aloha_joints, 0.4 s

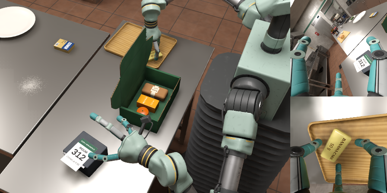R joints 96 33 -108 91 -106 90 -112, 521 -168 915, -7 5 -100, 77 -63 -9, 92, tips 0 -54 146, 47 27 147, -47 27 147. L joints -17 53 65 128 105 -70 87, 401 489 1189, 97 -20 -11, -22 -92 -31, 142, tips 0 82 147, 71 -41 147, -71 -41 147. Torso joints 369. Base. Camera 80 957 2019, 24 -59 -77, -91 -41 3
[-0.303, 0.923, 1.128, 2.240, 1.835, -1.215, 1.522, 1.00, 0.000, 0.082, 0.147, 0.071, -0.041, 0.147, -0.071, -0.041, 0.147, 1.677, 0.576, -1.877, 1.592, -1.855, 1.564, -1.946, 0.65, 0.000, -0.054, 0.146, 0.047, 0.027, 0.147, -0.047, 0.027, 0.147, 0.369, 0.000, 0.000, 0.000]

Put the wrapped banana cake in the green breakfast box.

[-0.304, 0.922, 1.128, 2.240, 1.835, -1.214, 1.522, 1.00, 0.000, 0.082, 0.147, 0.071, -0.041, 0.147, -0.071, -0.041, 0.147, 1.659, 0.576, -1.879, 1.593, -1.865, 1.547, -1.936, 0.65, 0.000, -0.054, 0.146, 0.046, 0.027, 0.147, -0.047, 0.027, 0.147, 0.369, 0.000, 0.000, 0.000]
